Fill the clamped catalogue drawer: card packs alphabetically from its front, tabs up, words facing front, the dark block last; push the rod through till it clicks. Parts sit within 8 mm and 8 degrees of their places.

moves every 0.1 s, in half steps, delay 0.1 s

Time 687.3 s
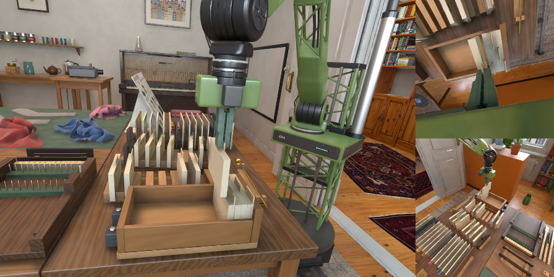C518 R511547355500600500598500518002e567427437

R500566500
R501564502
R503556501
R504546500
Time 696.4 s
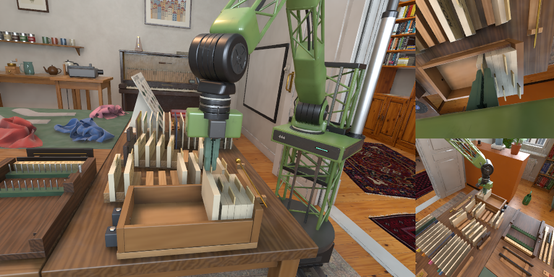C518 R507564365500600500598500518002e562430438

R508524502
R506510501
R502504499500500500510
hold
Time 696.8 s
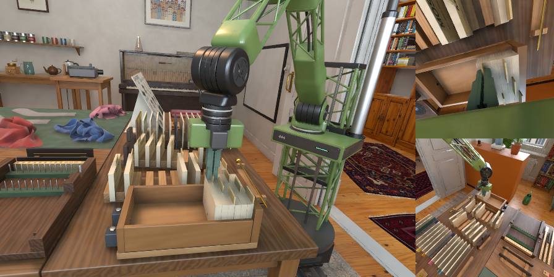C518 R508568365500600500598500518008e561431437

R500500500
hold
hold
hold
R500484500
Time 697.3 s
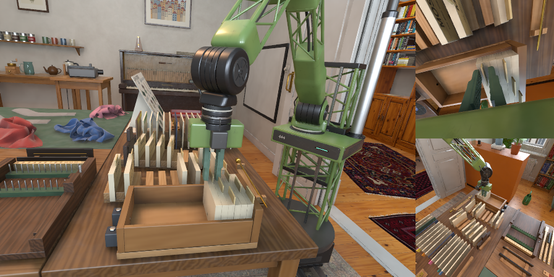C518 R508568365500600500598500518016e561431437

R502468508
R516468542500498500500
R528484577500496500500
R535500596500494500500
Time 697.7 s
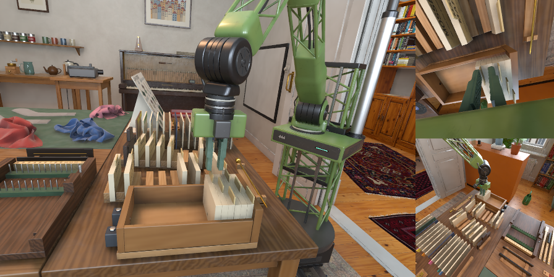C518 R511563374500600500598500519016e564424444

R535512596500494500500
R527514575500494500500
R518510548
R509506523
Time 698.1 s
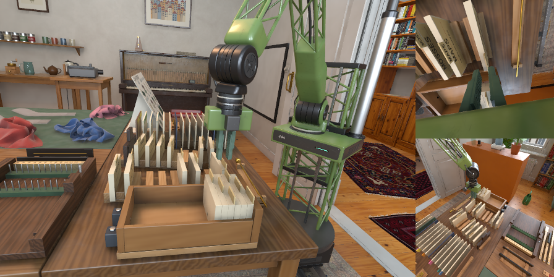C518 R516565389500600499597501523016e566418451

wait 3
R500500500
hold
hold
R499514498
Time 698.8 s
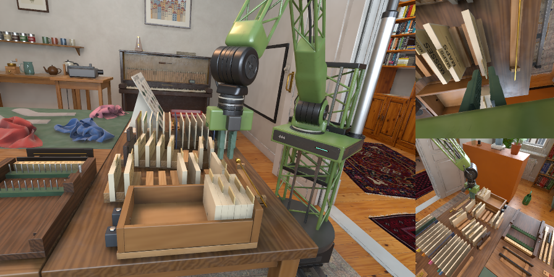C518 R517565391500600500597500523016e567417452

R498528497
R498530497
R500520500
R501510502
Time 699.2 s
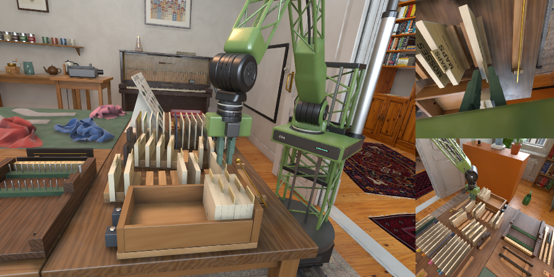C518 R517570390500600500597500523016e565420449

R500506500
hold
R500500500500500500484
hold
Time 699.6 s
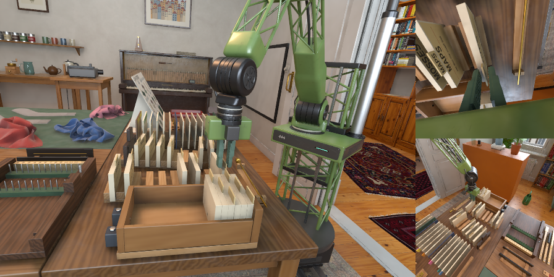C518 R517571390500600500597500523016e564420449

hold
hold
hold
hold
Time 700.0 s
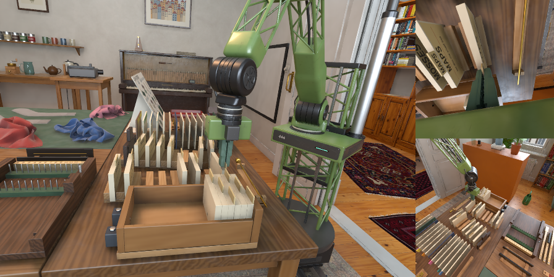C518 R517571391500600500597500523002e564420449

R499496498
R499484498
R500468500
R501440502
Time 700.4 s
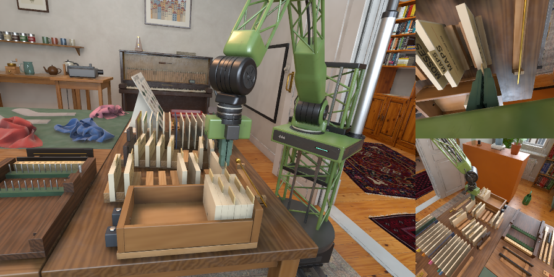C518 R517569390500600500597500523002e566419451

R500416500
R500402496
R498402485
R490422457
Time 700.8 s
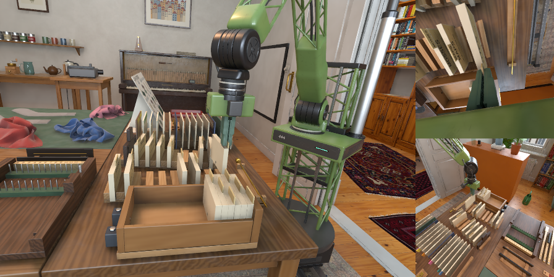C518 R517551390500600500597500523002e572410458

R484448428
R479478408
R477494401
R477502397500502500500
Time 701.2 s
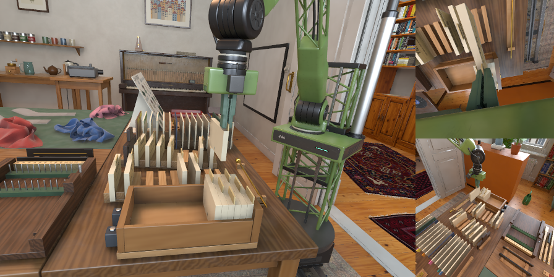C518 R513541374500600500597500523002e571416450

R477506397500504500500
R478506403498506501500
R480508409498506501500
R486506431
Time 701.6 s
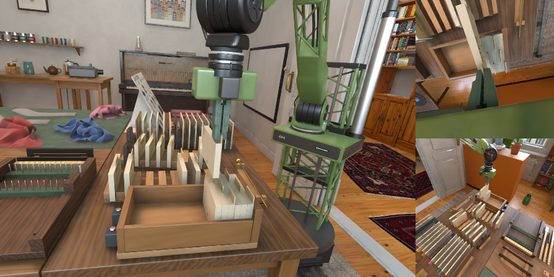C518 R509542355500600501598500520002e568426439

R490506457500504500500
R496500482
hold
R500500500
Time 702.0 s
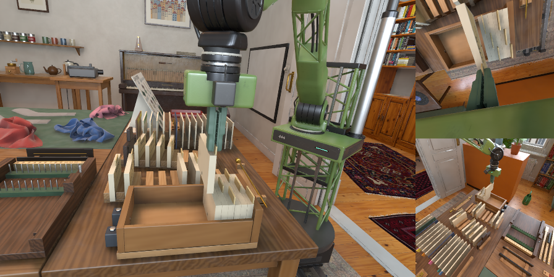C518 R506543344500600500598500518002e565433432

hold
hold
R500512500
R500528500
R500550500
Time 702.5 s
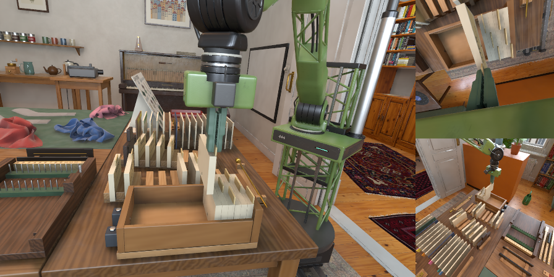C518 R506544344500600500598500518002e565434431

R500560500
R501566502
R501564502
R503556501
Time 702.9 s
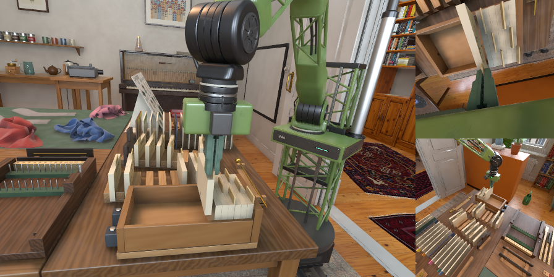C518 R507558344500600500598500518002e563439428

R506546501
R507534500
R508524502
R506512501
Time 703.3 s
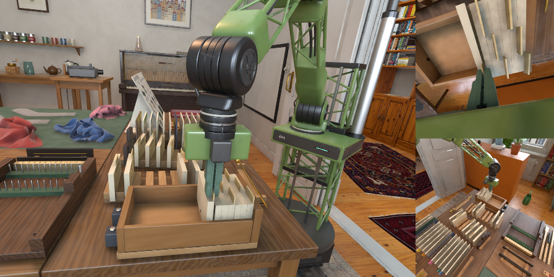C518 R507566344500600500598500518002e562442426

R503504501500500500510
R500502500500500500500
hold
hold
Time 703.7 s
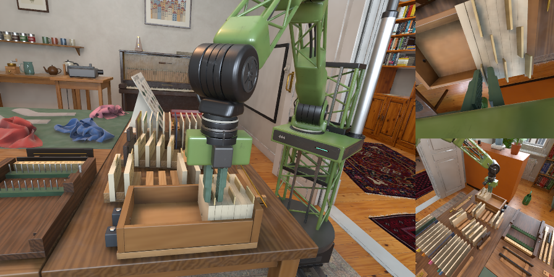C518 R508568345500600500598500518016e562442425

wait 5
R499504498
hold
hold
hold
hold
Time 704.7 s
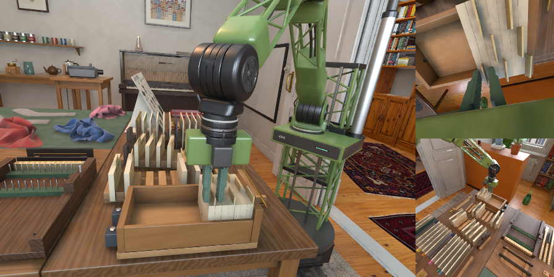C518 R508568344500600500598500518016e562442425

R500488500
R500474507
R498468539
R494476571500502500500
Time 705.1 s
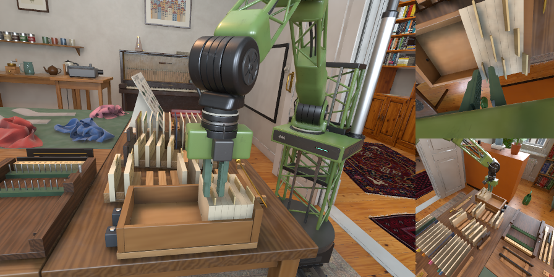C518 R508564347500600500598500518016e563439428

R492488594500504500500
R491500604500504500500
R492504606500504500500
R493502607500504500500
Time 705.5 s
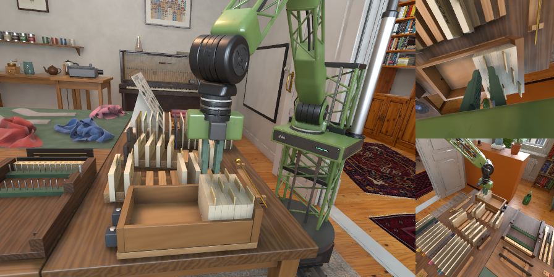C518 R506563369500600500599500515016e562428441

R493504607502504499500
R490504607502504499500
R490504607
R493502607500504500500
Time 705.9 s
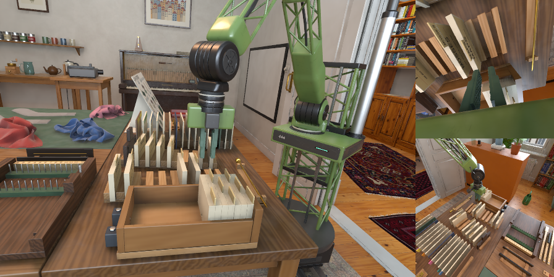C518 R504564392500600500599500512016e560420454

R492502606
R492504606503504501500
R492504606503504501500
R492504606502504499500
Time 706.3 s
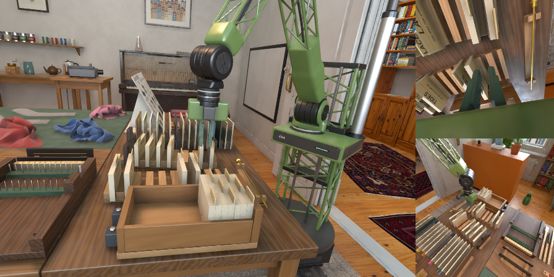C518 R503564412500600500600500509016e559415463

R491504604500504500500
R493504596
R496502573502502499500
R497502544502502499500
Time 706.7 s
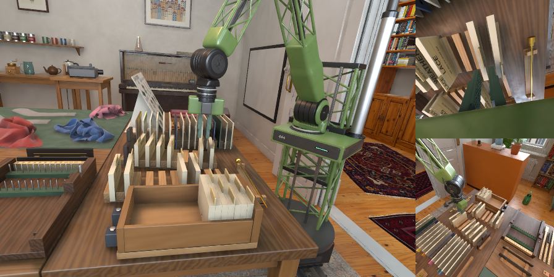C518 R501565435500600500600500507016e556409477

R498502520
R500500507
hold
hold
hold
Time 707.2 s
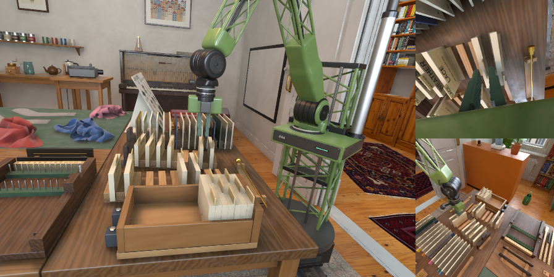C518 R501565438500600500600500507016e556409479

hold
R502514499
R501526497
R499528498500502500500
R500520500
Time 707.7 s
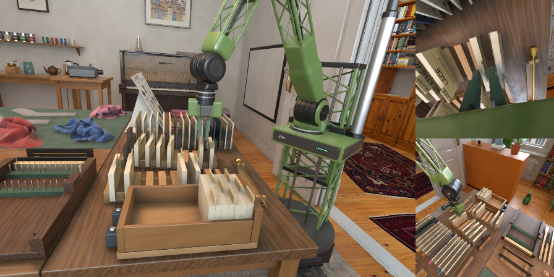C518 R501569438500600500600500506016e554411477

R500512500
hold
hold
R500500500500500500484
hold
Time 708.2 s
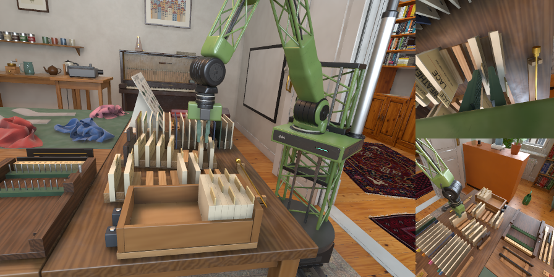C518 R501571438500600500600500506016e553412476

hold
hold
hold
hold
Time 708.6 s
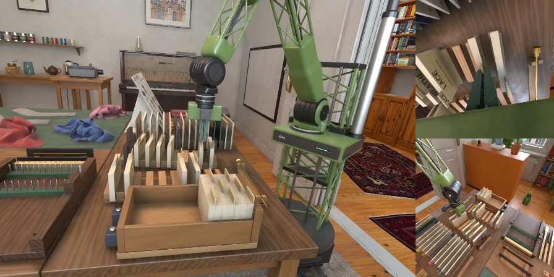C518 R501571438500600500600500506002e553412476

R500496500
R500482500
R500462500
R500430500
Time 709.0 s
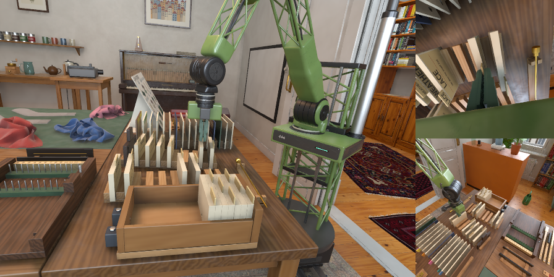C518 R501570438500600500600500506002e554411477

R500406496
R503398477
R500410451500498500500
R500444420500496500500
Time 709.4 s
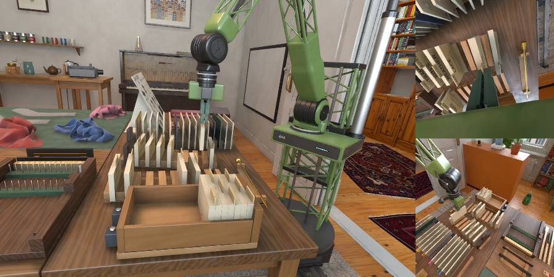C518 R501549434500600500600500506002e566402483

R499476400500494500500
R498496386
R500498385500496500500
R502498384498494501500
